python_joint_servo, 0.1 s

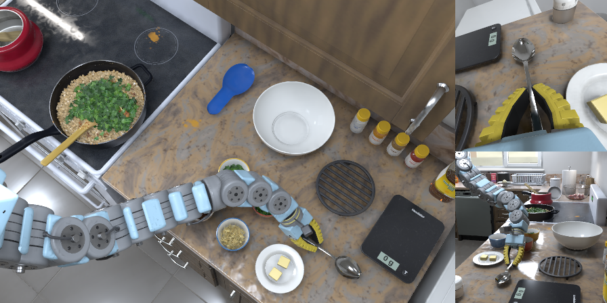R joints -39 12 -14 11 114 21 73, 602 480 12, 73 1 -68, 1 -100 0, 6. Torso joints 535. Base. Camera 576 119 1375, -24 30 -92, 79 61 -1
arm.servo_j([-0.677, 0.213, -0.237, 0.186, 1.981, 0.362, 1.268])
arm.gripper.move(0.006)
torso.move(0.535)
base.move(0.000, 0.000, 0.000)

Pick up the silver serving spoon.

arm.servo_j([-0.665, 0.209, -0.250, 0.198, 1.979, 0.368, 1.226])
arm.gripper.move(0.000)
